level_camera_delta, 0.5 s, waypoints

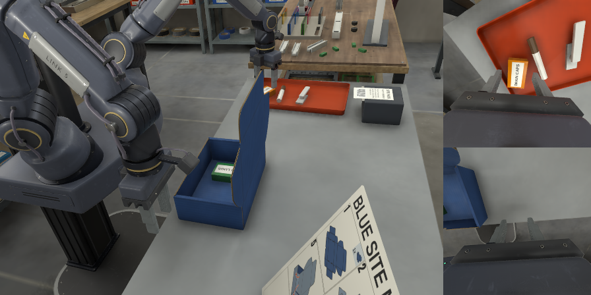R -163 476 476, 0 100 0, -30 0 -95, 44. L 110 562 1211, 0 100 0, 68 0 -74, 67. Base. Camera 618, -5 57 82, 100 9 0

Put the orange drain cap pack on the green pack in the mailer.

R500500500 L500530501500499500490 B500500500
